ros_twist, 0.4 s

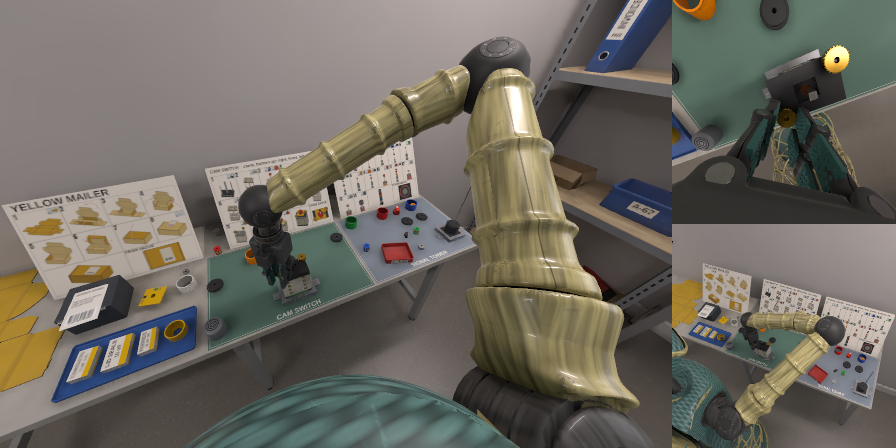R 518 -18 133, -1 1 -100, -59 -80 0, 23. Base. Camera 128 -30 637, 70 -27 -66, -36 -93 0

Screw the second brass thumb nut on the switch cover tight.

twist: {linear: {x: 0.018, y: 0.008, z: 0.000}, angular: {x: -0.02, y: -0.01, z: -1.99}}
gripper: {position: 0.017}
cmd_vel: {linear: {x: 0.000, y: 0.000}, angular: {z: 0.000}}
